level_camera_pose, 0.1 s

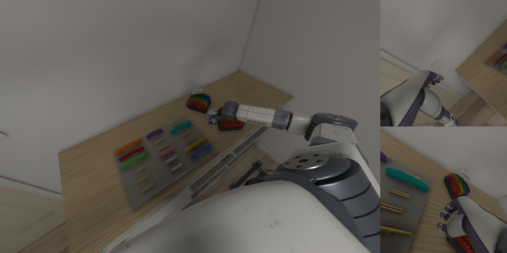R 129 595 507, -1 100 -4, -34 3 94, 13, tips 15 38 125, 21 66 125, 4 66 125, -10 41 67, -21 38 63. L -596 199 -29, 0 100 0, 44 0 -90, 96, tips 15 12 123, 21 -106 124, 4 -106 125, -13 -107 122, -28 -104 102. Base. Head -26 50. Camera 688, 0 77 64, 100 0 0
R532649377499600496466503594013t500500500i500500500m500500500r500500500l500500500 L351550243500600500544500410096t500500500i500500500m500500500r500500500l500500500 B500500500 E500500

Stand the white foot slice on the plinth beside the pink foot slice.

R523649364499600496461503592013t500499500r499499500
